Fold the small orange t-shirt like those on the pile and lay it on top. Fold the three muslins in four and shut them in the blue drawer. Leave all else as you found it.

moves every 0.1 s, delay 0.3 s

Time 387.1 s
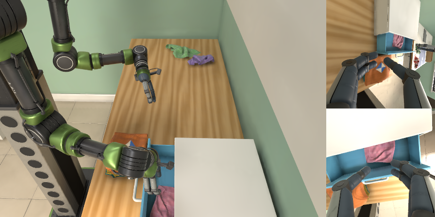C542 R495698366520598499482503402045t500468645i512531646m488531646e404651390 L487689468527573437490437423013t500515646i512485647m488485646e390650498

hold
B500503500
B501508500
B501514500
B501520500
B502525500
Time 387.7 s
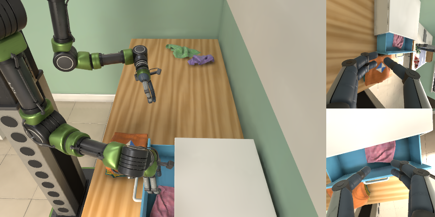C542 R495698367520598500482503402045t500468645i512531646m488531646e404651390 L487689468527573437490438423013t500515646i512485647m488485646e390650498

B503531500
B503536500
B503541500
B503545500
B504549500
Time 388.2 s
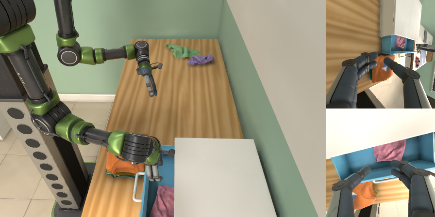C542 R496698381520598500482503402045t500468645i512531646m488531646e405651402 L488689482527573437490437423013t500515646i512485647m488485646e391650510

B504554500
B505558500
B505561500
B505563500
R499499501 B505566500
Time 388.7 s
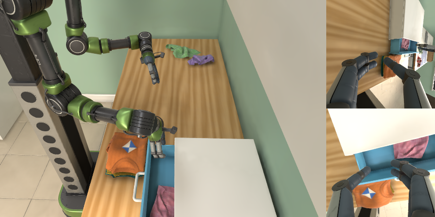C542 R499698407520598500482503402045t500468645i512531646m488531646e408651427 L491689508527573437490438423013t500515646i512485647m488485646e394650535

B505568499
B505570499
B506571500
B506571500
B505571500
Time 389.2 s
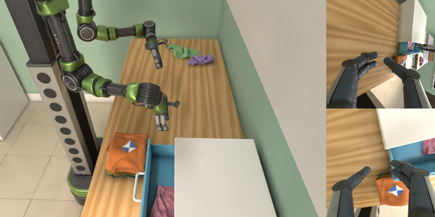C542 R503698442520598499482503402045t500468645i512531646m488531646e412651462 L496689544527573437490437423013t500515646i512485647m488485646e398650570

B505571500
B506571500
B506569500
B505568500
B505565500
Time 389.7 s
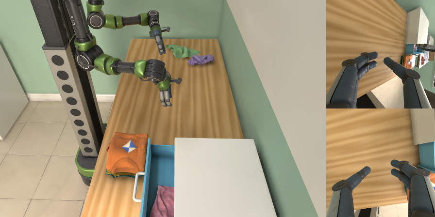C542 R508698481520598499482503402045t500468645i512531646m488531646e417651501 L500689583527573437490437423013t500515646i512485647m488485646e402650609

B505563500
B505560500
B504556500
B504552500
B504548500
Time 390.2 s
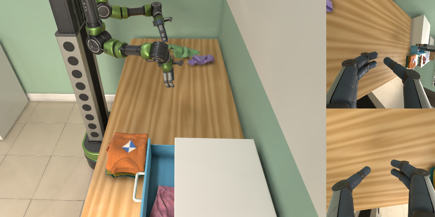C542 R512698517520598499482503402045t500468645i512531646m488531646e421651537 L504689619527573437490437423013t500515646i512485647m488485646e407650645

B503544500
B503539500
B503535500
B502529500
B502523500
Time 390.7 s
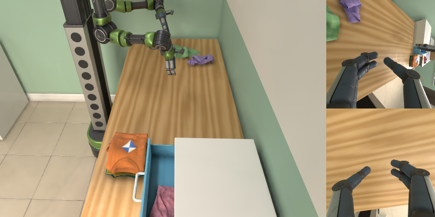C542 R515698544520598499482503402045t500468645i512531646m488531646e424651565 L507689645527573437490437423013t500515646i512485647m488485646e410650673

B502518500
B501513499
B500506499
hold
hold
